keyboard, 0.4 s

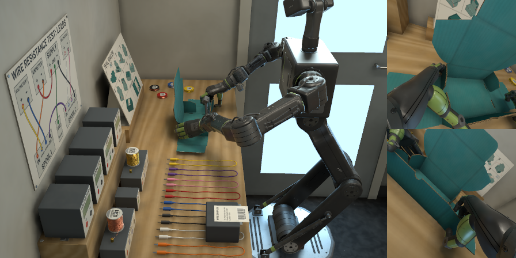R 78 1021 1869, -29 95 -5, -94 -30 -16, 29, tips 16 17 107, 16 77 107, 6 44 73, -10 40 66, -22 39 60. L 2 1005 1656, 11 56 82, 98 -22 2, 96, tips 23 35 108, 22 -127 109, 4 -128 111, -12 -122 112, -29 -118 91. Base. Camera 1051, 0 53 85, 100 0 0

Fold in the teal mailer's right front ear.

R> a7 w1 q2 x1 middle 1 0 0 L> thumb 0 3 -2 index 0 -1 -1
